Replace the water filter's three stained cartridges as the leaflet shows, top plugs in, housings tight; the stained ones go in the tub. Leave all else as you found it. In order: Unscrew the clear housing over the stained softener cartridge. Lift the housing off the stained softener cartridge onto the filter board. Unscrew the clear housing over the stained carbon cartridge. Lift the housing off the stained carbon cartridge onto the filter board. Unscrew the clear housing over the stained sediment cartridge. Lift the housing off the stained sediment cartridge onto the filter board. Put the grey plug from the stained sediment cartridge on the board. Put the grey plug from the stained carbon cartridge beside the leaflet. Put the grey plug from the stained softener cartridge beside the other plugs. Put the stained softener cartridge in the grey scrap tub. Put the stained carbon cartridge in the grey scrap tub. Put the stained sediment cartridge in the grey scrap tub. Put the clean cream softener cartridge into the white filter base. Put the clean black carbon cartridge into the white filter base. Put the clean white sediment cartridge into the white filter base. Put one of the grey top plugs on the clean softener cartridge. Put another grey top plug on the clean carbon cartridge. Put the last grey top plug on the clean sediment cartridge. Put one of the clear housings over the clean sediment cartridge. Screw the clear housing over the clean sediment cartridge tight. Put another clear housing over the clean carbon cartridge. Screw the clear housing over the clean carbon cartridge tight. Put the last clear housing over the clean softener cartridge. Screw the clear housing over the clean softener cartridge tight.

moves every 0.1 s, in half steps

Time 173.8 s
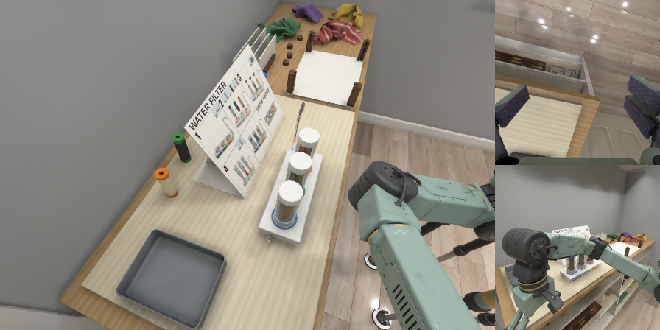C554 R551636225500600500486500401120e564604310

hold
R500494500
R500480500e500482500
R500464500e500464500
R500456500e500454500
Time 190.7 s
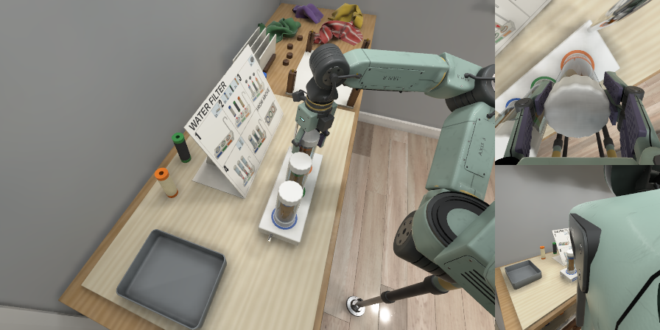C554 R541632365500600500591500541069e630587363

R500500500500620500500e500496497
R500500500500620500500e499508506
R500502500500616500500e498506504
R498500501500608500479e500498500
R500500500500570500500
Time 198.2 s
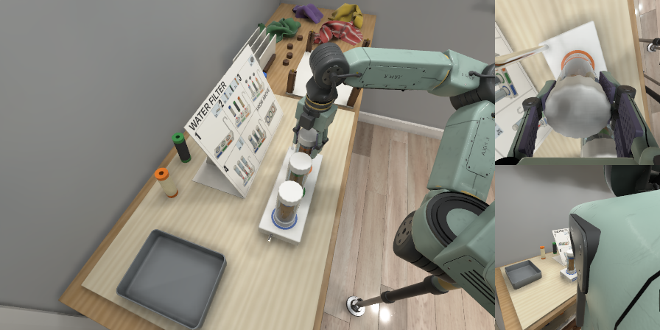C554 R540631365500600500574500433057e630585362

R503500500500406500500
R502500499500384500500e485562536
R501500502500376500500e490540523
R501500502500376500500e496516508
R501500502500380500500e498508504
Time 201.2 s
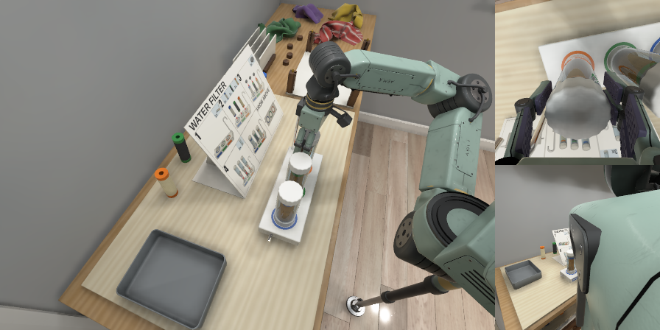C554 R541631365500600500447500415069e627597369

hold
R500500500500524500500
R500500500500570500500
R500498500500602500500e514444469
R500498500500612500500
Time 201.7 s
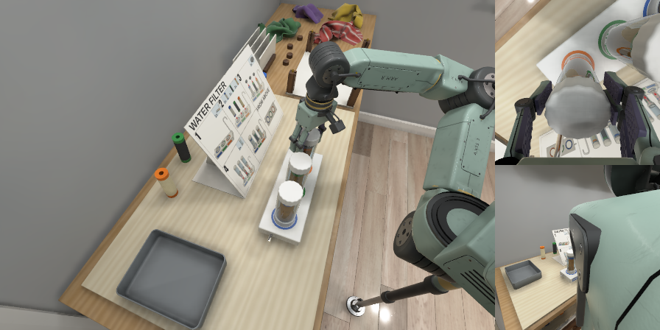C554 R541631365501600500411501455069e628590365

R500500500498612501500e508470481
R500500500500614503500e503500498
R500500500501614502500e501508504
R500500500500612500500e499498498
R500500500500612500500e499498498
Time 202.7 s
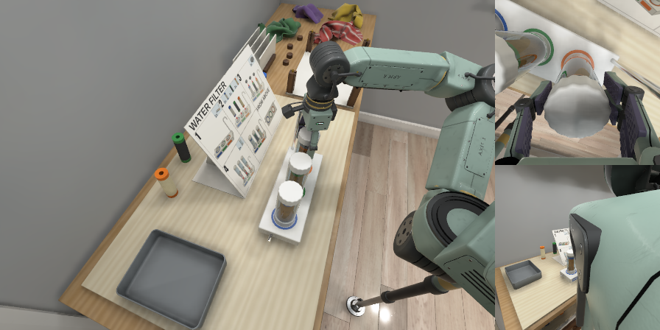C554 R541631365500600500505500600069e629587363

R500500500500612500500e502494496
R500500500500614500500e498504501
R500500500500614500500e498506504
R500500500500614500500e500500500
R500500500500612500500e500500500
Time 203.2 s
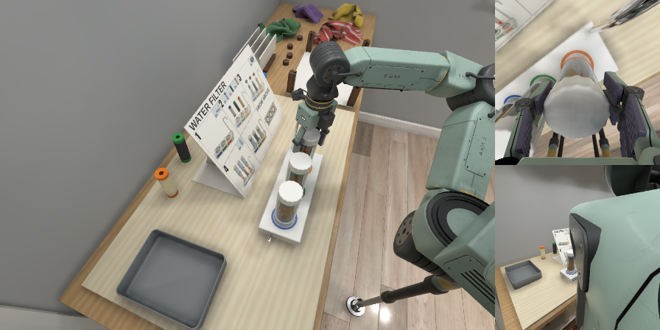C554 R541631365500600500589500545069e629586363

R500500500500614500500e499498498
R500500500500612500500e500496497
R500500500500614500500e500500500
R500500500500588500479e500496497
R500500500500544500500
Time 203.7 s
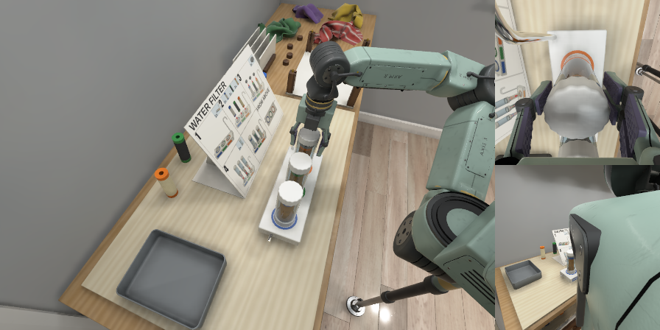C554 R541631365500600500591500458066e630586362

R500500500
hold
hold
hold
hold
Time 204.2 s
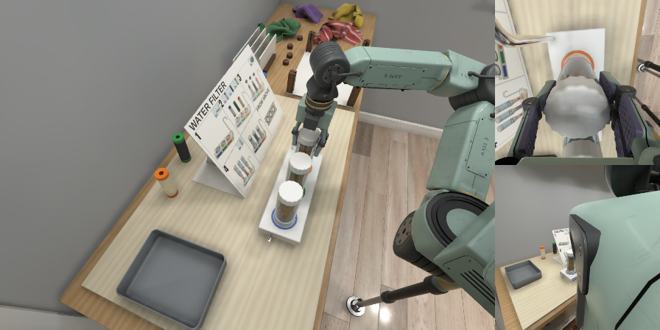C554 R541631365500600500590500456057e630585362

hold
R500500500500474500500
R500500500500430500500
R500500500500398500500
R500500500500388500500e489548528
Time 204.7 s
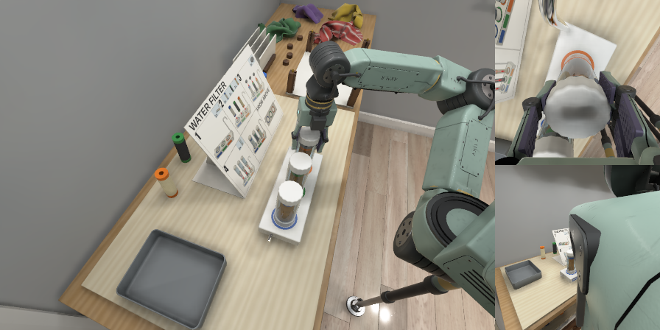C554 R541631365500600500600500509057e628591366

R500500500500390500500e492528516
R500500500500388500500e498508504
R500498500500388500500e502498499
R500498500500388500500e500500500
R500498500500388500500e500498500
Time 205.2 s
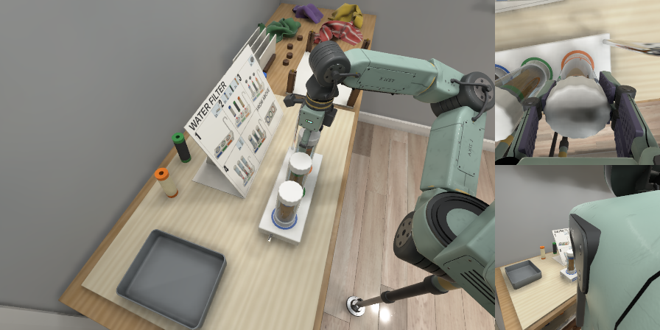C554 R540631365500600500543500590057e627595368

R500498500500388500500e502496499
R500498500500384500500e500500500
R500498500500386500500e500500500
R500498500500384500500e502498499
R500498500500388500500e501502502
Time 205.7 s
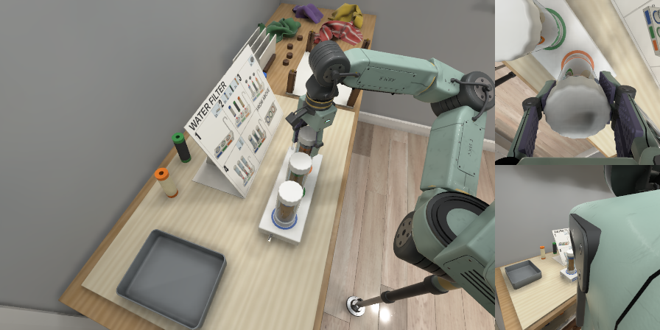C554 R540630365500600500443500582057e627595368

R500496500500388500500e500500500
R500496500500386500500e502496499
R500496500500384500500e500500500
R500496500500388500500e500500500
R500496500500386500500e502498499
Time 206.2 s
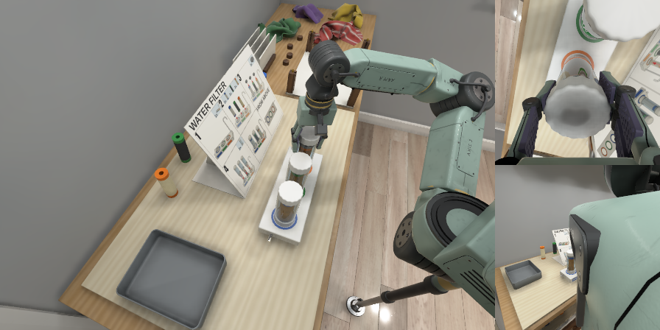C554 R540630365500600500400500492057e627595368

R500496500500388500500e500498500
R500496500500386500500e500498500
R500496500500388500500e496508505
R500496500500412500500e500506503
R500498500500456500500
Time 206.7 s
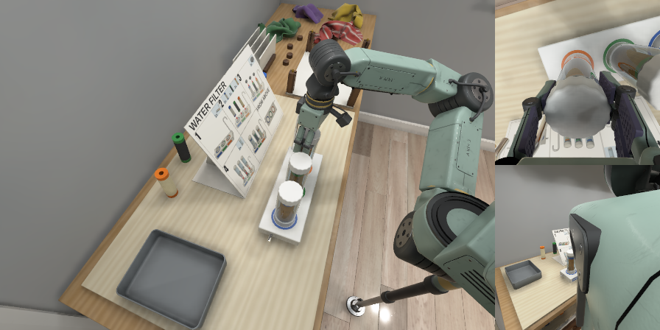C554 R541630365500600500445500416057e626596369

hold
hold
R500500500500500500500
R500488500
R500464500
R500438500
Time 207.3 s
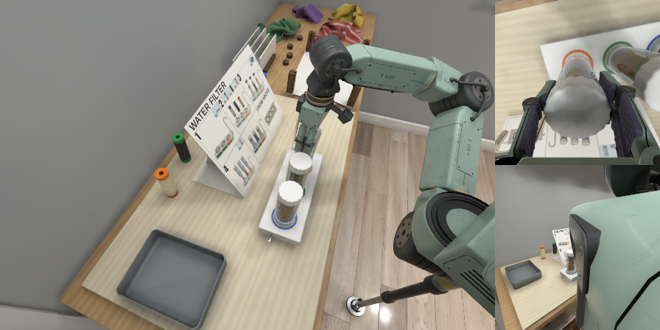C554 R541626365500600500447500415057e626594368

R500418500e486458488
R502410499e484452485
R500408500e481452484
R501414502500502500500e482458483
R504424502500506500500e486458481
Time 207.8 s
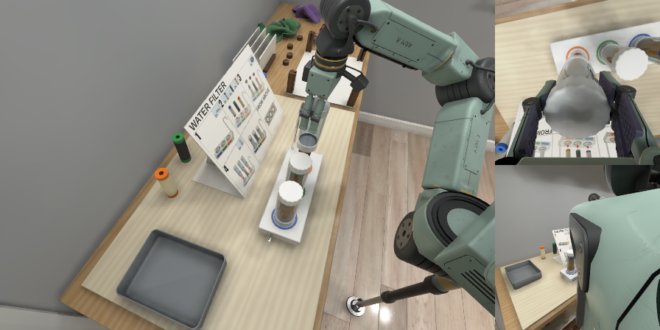C554 R541604365500600500446500416057e622583364

R518440514500518500500e507460472
R541460534500532500500e531466464
R556484555500546500500e546480465
R561510574500560500500e547494472
R552532586502574499500e539500478
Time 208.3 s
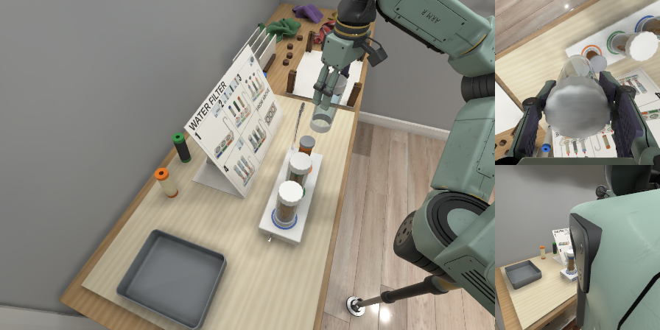C554 R551595376500600499421499438057e629576357

R545544591502584499500e528514494
R537548590502586499500e516524508
R530552587500588500500e510520507
R529554586500590500500
R527550582503590500500
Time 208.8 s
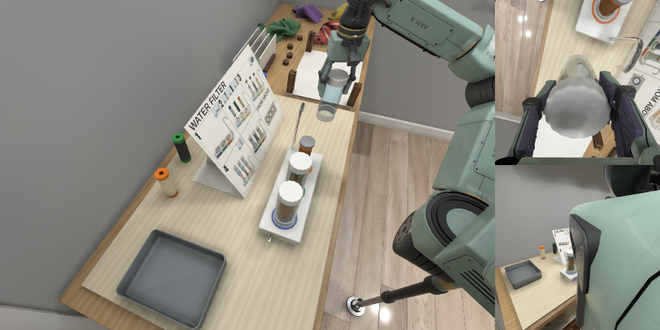C554 R561609399500600498401500514057e633580357

R528552584503590500500
R527554587503592500500
R527558590502590499500e489532526
R526558588502586499500e486538531
R525562586501578502500
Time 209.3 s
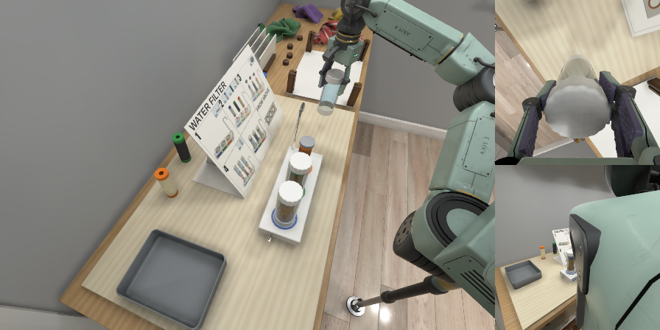C554 R569623423500600499443501582057e631586362

R523566585503572500500
R519566568502556499500
R512560546502540499500
R505548524503522500500
R499534508
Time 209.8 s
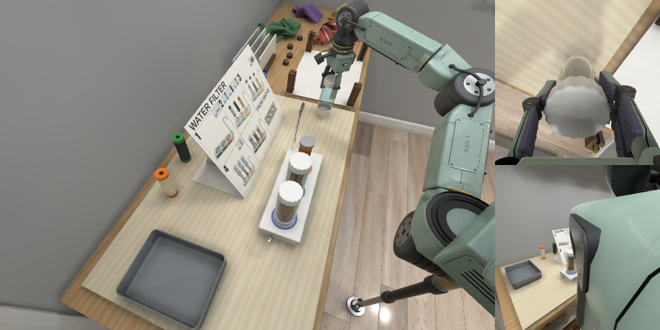C554 R574639438500600499486501599057e627593367

R497518500
R499506498500500500500
hold
hold
R500502500500500500515
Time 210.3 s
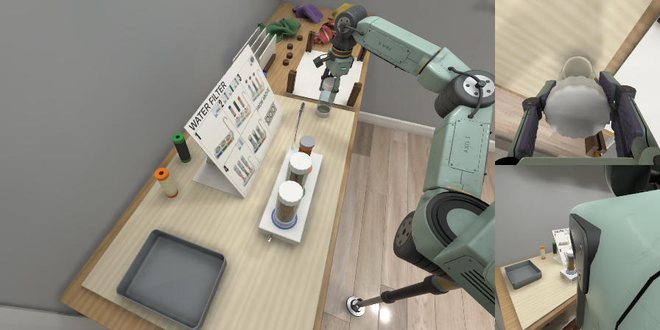C554 R574642438500600500487500599057e628594367

hold
hold
hold
hold
hold
